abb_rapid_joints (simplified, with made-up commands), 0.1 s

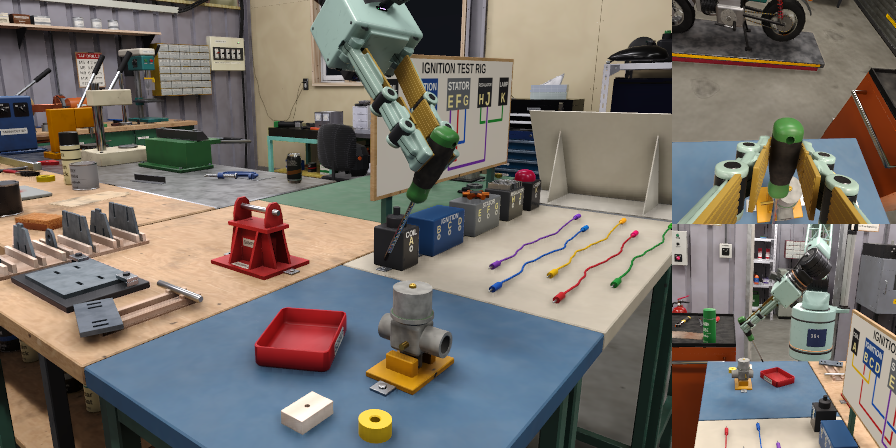R joints 16 49 72 -48 70 -73, 860 -480 277, -23 -66 -72, -97 23 11, 32. Torso joints 163. Camera 272 -836 359, 73 63 -25, 65 -76 -1
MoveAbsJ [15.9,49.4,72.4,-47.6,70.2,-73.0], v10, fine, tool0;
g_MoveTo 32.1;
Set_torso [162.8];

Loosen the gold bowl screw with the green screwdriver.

MoveAbsJ [12.0,50.4,78.1,-63.6,78.3,-56.0], v800, fine, tool0;
g_MoveTo 0.1;
